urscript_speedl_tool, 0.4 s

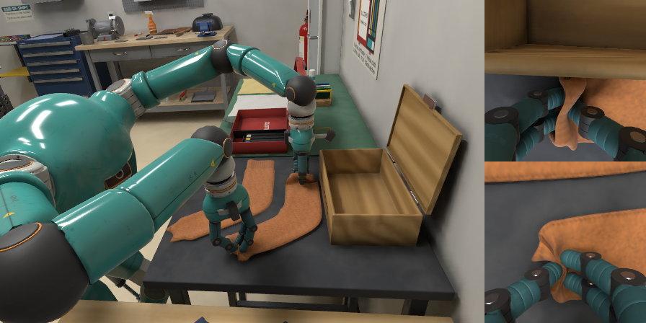R -51 474 488, 10 99 5, 90 -11 42, 0, tips 0 -11 147, 12 4 148, -12 5 148. L 118 475 720, 1 100 -3, -11 -3 -99, 0, tips 0 10 147, 12 -6 148, -12 -8 147. Base. Camera 1343, -4 50 87, 100 9 0

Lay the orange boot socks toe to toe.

speedl(in_tool([0.000, 0.007, -0.053, 0.00, 0.00, 0.00]), a=5) # right
rq_move(255) # right
set_thumb([0.000, 0.064, -0.049]) # right
set_index([0.000, -0.056, -0.034]) # right
set_middle([0.000, -0.053, -0.037]) # right
speedl(in_tool([0.001, 0.002, -0.053, 0.00, 0.00, 0.00]), a=5) # left
rq_move(255) # left
set_thumb([0.000, -0.032, -0.015]) # left
set_index([0.000, 0.021, -0.014]) # left
set_middle([0.000, 0.022, -0.012]) # left
set_base([0.000, 0.000, 0.000])
